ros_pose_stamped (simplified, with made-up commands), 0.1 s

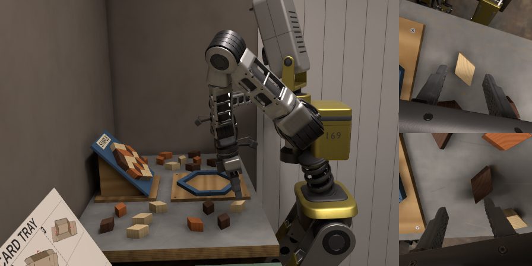R 293 -338 67, 0 0 -100, 27 -96 0, 54. L 224 103 67, -20 -4 -98, -16 99 -1, 54. Base. Camera 240 1313 538, 8 -97 -23, -100 -8 -2
right_pose: {position: {x: 0.2933, y: -0.3384, z: 0.0673}, orientation: {x: 0.991, y: 0.136, z: -0.001, w: 0.001}}
right_gripper: {position: 0.0537}
left_pose: {position: {x: 0.2245, y: 0.1030, z: 0.0669}, orientation: {x: 0.081, y: -0.992, z: 0.012, w: 0.101}}
left_gripper: {position: 0.0537}
base: {forward: 0.0000, left: 0.0000, turn_left: 0.000}

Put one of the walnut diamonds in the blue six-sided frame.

right_pose: {position: {x: 0.3035, y: -0.3483, z: 0.0653}, orientation: {x: 0.991, y: 0.131, z: -0.001, w: 0.001}}
